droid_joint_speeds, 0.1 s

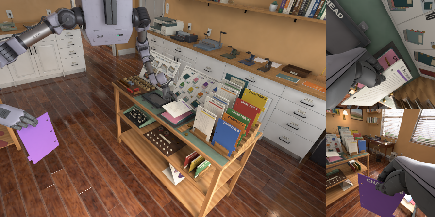R joints 5 65 81 117 -77 -41, 420 -481 307, -18 49 -85, 81 56 15, 0, tips 15 42 124, 21 53 125, 5 52 125, -12 43 56, -28 40 51. L joints -44 20 99 -19 -18 -135, 255 431 79, 96 18 -21, 21 1 98, 0, tips 15 -42 124, 21 -54 125, 5 -53 124, -12 -43 56, -28 -40 51. Torso joints 628. Base. Camera 1238 -385 867, -67 48 -56, 53 84 8

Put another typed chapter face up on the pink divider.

[0.00, 0.00, 0.00, 0.00, 0.00, 0.00, 1.00, 0.000, 0.000, 0.000, 0.000, 0.000, 0.000, 0.000, 0.000, 0.000, 0.000, 0.000, 0.000, 0.000, 0.000, 0.000, 0.07, -0.08, -0.04, 0.04, -0.17, -0.12, 1.00, 0.000, 0.000, 0.000, 0.000, 0.000, 0.000, 0.000, 0.000, 0.000, 0.000, 0.000, 0.000, 0.000, 0.000, 0.000, 0.000, 0.000, 0.000, 0.00]
